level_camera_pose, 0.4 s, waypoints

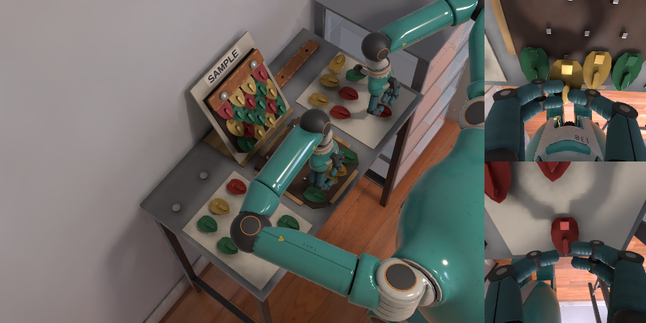R 263 1502 936, 18 97 -15, 62 0 78, 15, tips 0 -17 129, 12 15 131, -12 15 131. L 100 1493 716, 18 97 -15, 63 0 77, 4, tips 0 12 129, 12 -10 130, -12 -10 130. Base. Camera 1546, -8 88 46, 100 9 0
R566876484518597485562500578015t500500500i500500500m500500500 L525873429518597485563500577004t500500500i500500500m500500500 B500500500

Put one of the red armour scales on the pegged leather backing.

R566877484518597485563500578015i500499500 L525876429519597485562500578000t500488493i500511494m500509494
